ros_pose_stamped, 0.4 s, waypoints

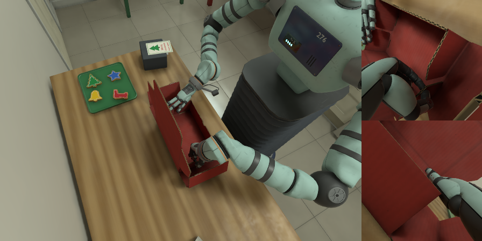R 454 -119 19, 42 9 -90, 89 18 43, 25, tips 46 88 62, 22 119 84, 3 132 82. L 507 121 44, 33 30 -89, 4 94 33, 0, tips 16 -30 91, 16 -43 91, 5 -38 52. Base. Camera 680 285 759, -25 -41 -87, -89 44 5
right_pose: {position: {x: 0.4538, y: -0.1190, z: 0.0192}, orientation: {x: 0.617, y: 0.756, z: 0.173, w: 0.135}}
right_gripper: {position: 0.0251}
right_thumb: {thumb_x: 0.0462, thumb_y: 0.0876, thumb_z: 0.0623}
right_index: {index_x: 0.0223, index_y: 0.1188, index_z: 0.0837}
right_middle: {middle_x: 0.0035, middle_y: 0.1318, middle_z: 0.0820}
left_pose: {position: {x: 0.5074, y: 0.1211, z: 0.0440}, orientation: {x: 0.049, y: 0.972, z: 0.164, w: 0.161}}
left_gripper: {position: 0.0000}
left_thumb: {thumb_x: 0.0156, thumb_y: -0.0300, thumb_z: 0.0909}
left_index: {index_x: 0.0161, index_y: -0.0425, index_z: 0.0911}
left_middle: {middle_x: 0.0054, middle_y: -0.0378, middle_z: 0.0523}
base: {forward: 0.0000, left: 0.0000, turn_left: 0.000}

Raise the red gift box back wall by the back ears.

right_pose: {position: {x: 0.4509, y: -0.1196, z: 0.0063}, orientation: {x: 0.615, y: 0.765, z: 0.150, w: 0.117}}
right_gripper: {position: 0.0243}
right_thumb: {thumb_x: 0.0472, thumb_y: 0.0876, thumb_z: 0.0623}
right_index: {index_x: 0.0227, index_y: 0.1207, index_z: 0.0817}
right_middle: {middle_x: 0.0037, middle_y: 0.1293, middle_z: 0.0853}
left_pose: {position: {x: 0.5093, y: 0.1228, z: 0.0411}, orientation: {x: 0.048, y: 0.972, z: 0.167, w: 0.158}}
left_thumb: {thumb_x: 0.0164, thumb_y: -0.0500, thumb_z: 0.0740}
left_index: {index_x: 0.0191, index_y: -0.0284, index_z: 0.0838}
left_middle: {middle_x: 0.0054, middle_y: -0.0379, middle_z: 0.0522}
base: {forward: 0.0002, left: -0.0001, turn_left: -0.001}
